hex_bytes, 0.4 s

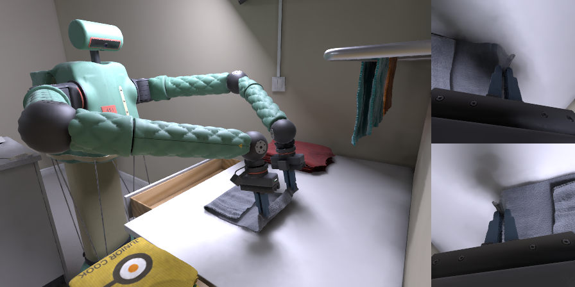R 130 418 649, 14 98 -12, -76 19 62, 6. L 260 418 806, 15 98 -12, 76 -19 -63, 6. Base. Camera 1285, -1 29 96, 100 4 0

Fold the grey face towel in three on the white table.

7FE99D6809B6802801EF380166067D64F8007FEEED800800800
